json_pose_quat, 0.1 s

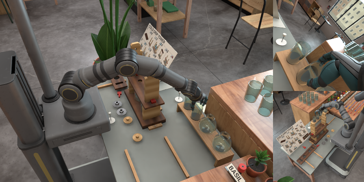R 633 -109 146, 0 0 -100, 97 26 0, 52, tips 13 6 104, 18 70 106, 3 71 106. Base. Camera 72 -788 1011, 24 70 -67, 94 -34 -3
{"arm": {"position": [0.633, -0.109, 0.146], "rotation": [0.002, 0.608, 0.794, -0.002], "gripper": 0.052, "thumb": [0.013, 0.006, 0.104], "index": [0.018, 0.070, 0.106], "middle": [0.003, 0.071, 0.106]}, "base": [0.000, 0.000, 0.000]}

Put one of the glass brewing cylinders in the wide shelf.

{"arm": {"gripper": 0.034, "thumb": [0.014, 0.028, 0.102], "index": [0.017, 0.057, 0.104], "middle": [0.003, 0.063, 0.104]}}
